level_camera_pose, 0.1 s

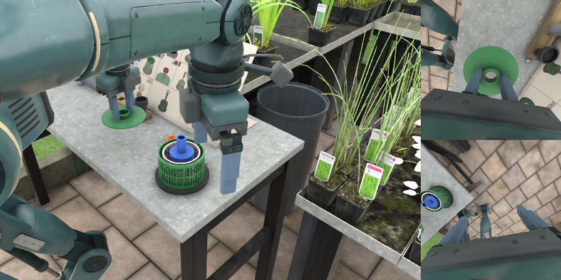R 12 332 416, 0 100 0, 33 0 -94, 110. L -226 522 851, 0 100 0, 61 0 79, 39. Base. Camera 1409, 1 58 81, 100 -2 0
R503583354500600500533500406110 L443631463500600500561500579039 B500500500

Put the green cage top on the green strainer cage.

L453624455500600500548500588037
